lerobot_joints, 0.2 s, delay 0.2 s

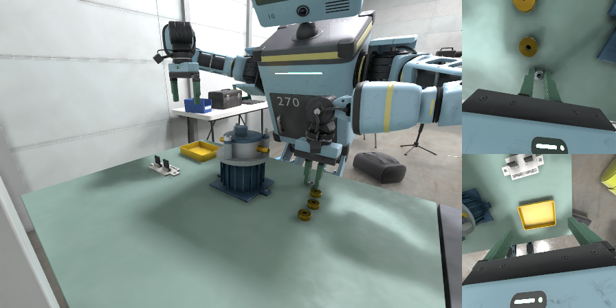R joints 141 62 -96 118 -74 97 -124, 429 -296 222, 0 0 -100, 0 -100 0, 110. L joints 110 45 -101 133 74 -82 90, 351 160 13, 0 -1 -100, 0 -100 1, 19. Torso joints 384. Base. Camera 915 335 311, -71 -61 -36, -65 76 -1
{"right_j1.pos": 141.5, "right_j2.pos": 62.3, "right_j3.pos": -96.1, "right_j4.pos": 118.2, "right_j5.pos": -74.0, "right_j6.pos": 97.4, "right_j7.pos": -123.6, "right_grip.pos": 100, "left_j1.pos": 110.2, "left_j2.pos": 44.7, "left_j3.pos": -100.6, "left_j4.pos": 133.1, "left_j5.pos": 74.0, "left_j6.pos": -81.7, "left_j7.pos": 90.3, "left_grip.pos": 17, "t1.pos": 383.8, "forward.pos": 0.0, "left.pos": 0.0, "turn_left.pos": 0.0}

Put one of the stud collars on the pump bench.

{"right_j1.pos": 141.5, "right_j2.pos": 62.3, "right_j3.pos": -96.1, "right_j4.pos": 118.2, "right_j5.pos": -74.0, "right_j6.pos": 97.4, "right_j7.pos": -123.6, "right_grip.pos": 100, "left_j1.pos": 110.3, "left_j2.pos": 44.7, "left_j3.pos": -100.5, "left_j4.pos": 133.1, "left_j5.pos": 74.1, "left_j6.pos": -81.8, "left_j7.pos": 90.3, "left_grip.pos": 28, "t1.pos": 383.9, "forward.pos": 0.0, "left.pos": -0.1, "turn_left.pos": 0.0}
